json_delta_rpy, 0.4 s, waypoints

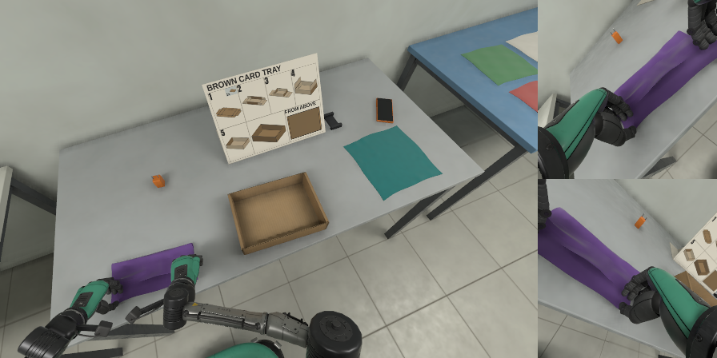R 445 -107 815, 3 0 -100, 100 -5 3, 11, tips 16 35 123, 21 62 125, 4 61 125, -12 63 122, -27 65 109. L 460 106 815, 2 -1 -100, -97 25 -2, 18, tips 14 -31 124, 21 -63 125, 4 -63 125, -13 -64 122, -27 -65 109. Base. Camera 220 -313 1601, 49 -15 -86, -35 -94 -4

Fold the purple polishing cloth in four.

{"right": {"position": {"x": -0.5, "y": -0.6, "z": -3.8}, "rotation": {"roll": -0.1, "pitch": 0.2, "yaw": 0.0}, "grip": 0.06, "thumb": {"thumb_x": -0.5, "thumb_y": 0.4, "thumb_z": 1.0}, "index": {"index_x": 0.0, "index_y": -4.0, "index_z": 0.0}, "middle": {"middle_x": 0.0, "middle_y": -6.0, "middle_z": 0.0}, "ring": {"ring_x": 0.0, "ring_y": -7.9, "ring_z": 0.1}, "little": {"little_x": -0.1, "little_y": -6.6, "little_z": 0.0}}, "left": {"position": {"x": -0.4, "y": 0.2, "z": -3.7}, "rotation": {"roll": 0.1, "pitch": 0.2, "yaw": 0.0}, "grip": 0.08, "thumb": {"thumb_x": 1.0, "thumb_y": -4.0, "thumb_z": 0.0}, "index": {"index_x": 0.0, "index_y": 6.8, "index_z": 0.1}, "middle": {"middle_x": 0.0, "middle_y": 6.0, "middle_z": 0.0}, "ring": {"ring_x": 0.0, "ring_y": 7.3, "ring_z": 0.0}, "little": {"little_x": 0.0, "little_y": 4.9, "little_z": 0.0}}}
